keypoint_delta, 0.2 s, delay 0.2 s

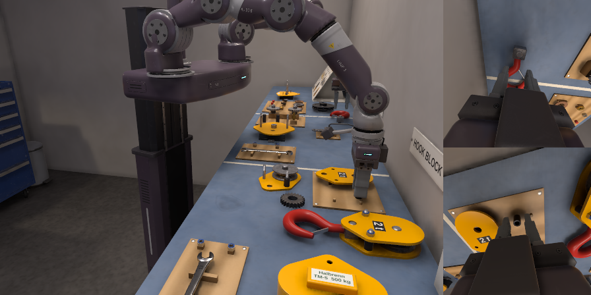R 332 369 711, 0 100 0, -28 0 -96, 32. L 535 329 1442, 1 100 0, -96 1 30, 36. Base. Camera 1301, -1 34 94, 100 2 0

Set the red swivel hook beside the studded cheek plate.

R499506500501500501501500501 L500500500 B500500500
